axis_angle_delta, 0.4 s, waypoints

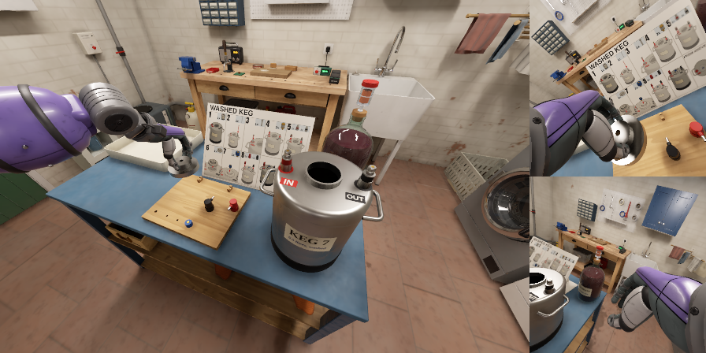R 435 -314 392, 17 32 -93, 97 10 21, 20, tips 15 29 125, 24 64 125, 6 64 125, -10 40 66. L 497 395 201, 1 0 -100, -99 -14 -1, 39, tips 15 -19 124, 24 -74 125, 6 -74 125, -10 -43 56. Base. Head 18 43. Camera 176 27 523, 70 23 -68, 32 -95 0

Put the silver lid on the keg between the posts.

right position: 0.0 0.0 0.0; gripper: 2.0; thumb: 0.0 0.0 0.0; index: 0.0 0.0 0.0; middle: 0.0 0.0 0.0; ring: 0.0 0.0 0.0
left position: 2.2 -12.8 10.4; rotation: -0.01 0.00 1.00 26.5; gripper: 2.5; thumb: 0.2 -2.1 -0.5; index: -0.2 1.0 -0.2; middle: 0.0 1.0 -0.3; ring: 0.0 0.0 0.0
base: 0.0 0.0 0.0
